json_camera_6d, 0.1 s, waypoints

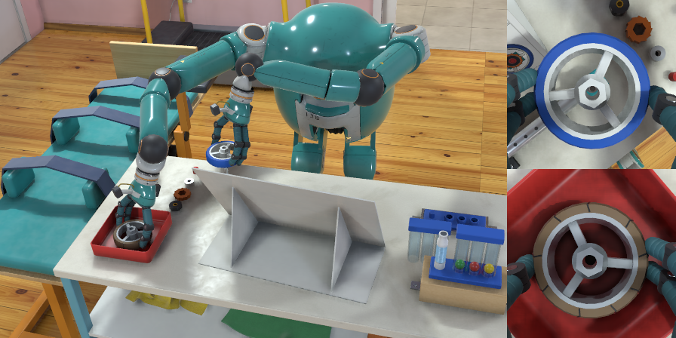R -311 160 1689, -28 89 35, -59 -45 67, 92, tips 0 -56 146, 12 53 147, -12 53 147. L -74 -48 1731, -27 89 37, -54 -46 71, 92, tips 0 56 146, 12 -53 147, -12 -53 146. Base. Camera 1128, -8 -80 -59
{"right": {"position": [-0.311, 0.160, 1.689], "rotation": [-0.755, 0.023, -0.655, -0.593, -0.450, 0.668], "gripper": 0.092, "thumb": [0.000, -0.056, 0.146], "index": [0.012, 0.053, 0.147], "middle": [-0.012, 0.053, 0.147]}, "left": {"position": [-0.074, -0.048, 1.731], "rotation": [-0.800, 0.004, -0.600, -0.535, -0.457, 0.710], "gripper": 0.092, "thumb": [0.000, 0.056, 0.146], "index": [0.012, -0.053, 0.147], "middle": [-0.012, -0.053, 0.146]}, "base": [0.000, 0.000, 0.000]}

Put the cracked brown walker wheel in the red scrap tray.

{"right": {"position": [-0.309, 0.161, 1.689], "rotation": [-0.749, 0.029, -0.662, -0.603, -0.444, 0.663], "gripper": 0.077, "thumb": [0.000, -0.036, 0.146], "index": [0.012, 0.037, 0.147], "middle": [-0.012, 0.037, 0.147]}, "left": {"position": [-0.074, -0.046, 1.733], "rotation": [-0.800, 0.004, -0.600, -0.534, -0.458, 0.710], "gripper": 0.077, "thumb": [0.000, 0.038, 0.146], "index": [0.012, -0.036, 0.147], "middle": [-0.012, -0.039, 0.147]}, "base": [0.000, 0.000, 0.000]}
